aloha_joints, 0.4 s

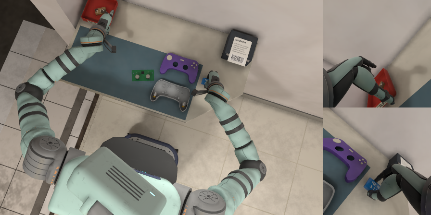R joints 32 39 -39 103 48 -80 77, 504 -166 34, 1 15 -99, 100 -1 1, 15, tips 13 19 104, 13 56 105, 5 37 58. L joints 34 48 -36 92 27 -60 66, 604 305 86, 36 12 -93, -93 -1 -36, 59, tips 13 9 104, 13 -88 104, 5 -37 62. Torso joints 343. Base. Camera 149 -66 1204, 16 4 -99, 31 -95 1
[0.600, 0.846, -0.627, 1.602, 0.478, -1.047, 1.161, 0.73, 0.013, 0.009, 0.104, 0.013, -0.088, 0.104, 0.005, -0.037, 0.062, 0.555, 0.688, -0.682, 1.792, 0.840, -1.395, 1.345, 0.19, 0.013, 0.019, 0.104, 0.013, 0.056, 0.105, 0.005, 0.037, 0.058, 0.343, 0.000, 0.000, 0.000]

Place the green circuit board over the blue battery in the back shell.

[0.586, 0.912, -0.741, 1.787, 0.456, -1.040, 1.044, 0.73, 0.013, 0.009, 0.104, 0.013, -0.088, 0.105, 0.005, -0.037, 0.063, 0.556, 0.564, -0.726, 1.934, 0.847, -1.638, 1.555, 0.00, 0.013, 0.025, 0.103, 0.013, 0.050, 0.104, 0.005, 0.037, 0.056, 0.342, 0.000, 0.000, 0.000]
